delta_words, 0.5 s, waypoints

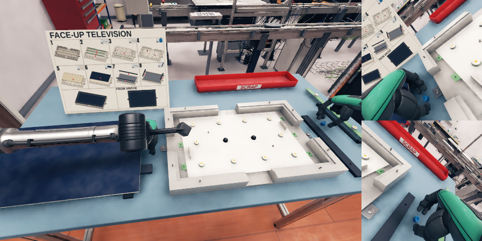R 557 430 422, 0 100 0, -21 0 98, 27, tips 15 25 125, 23 68 125, 6 68 125, -10 40 66, -22 39 60. L -85 431 301, 1 100 0, 12 0 -99, 27, tips 15 -26 124, 24 -68 125, 7 -68 125, -10 -40 66, -21 -39 59. Base. Head -6 40. Camera 444, 1 72 69, 100 -1 0

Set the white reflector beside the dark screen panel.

R left 21 up 65 near 4 ccw 10 close 11t500511497i500494499m500495499r500500499l500500499 L right 15 up 66 near 3 cw 11 close 13t500488498i499508499m500507499r500500499l500500499 B500500500 E500499
